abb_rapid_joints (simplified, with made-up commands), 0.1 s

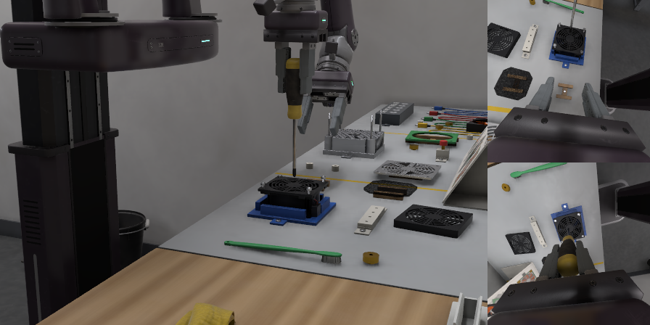R joints -21 14 36 100 1 30 -65, 386 -60 1043, 0 1 -100, -100 7 0, 30. L joints 16 32 51 89 66 45 11, 372 128 942, 1 -67 -74, -100 0 -1, 55. Torso joints 830. Base. Camera 731 -1068 1163, -39 89 -23, 92 40 0
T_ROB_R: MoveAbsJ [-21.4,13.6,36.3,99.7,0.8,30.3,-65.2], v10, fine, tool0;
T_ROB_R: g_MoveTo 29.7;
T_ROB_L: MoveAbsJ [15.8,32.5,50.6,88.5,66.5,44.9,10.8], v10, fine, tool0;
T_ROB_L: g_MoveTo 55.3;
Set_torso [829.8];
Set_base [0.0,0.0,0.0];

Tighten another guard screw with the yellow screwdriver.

T_ROB_R: MoveAbsJ [-19.5,14.3,35.9,98.8,0.3,30.7,-93.3], v80, fine, tool0;
T_ROB_R: g_MoveTo 0.0;
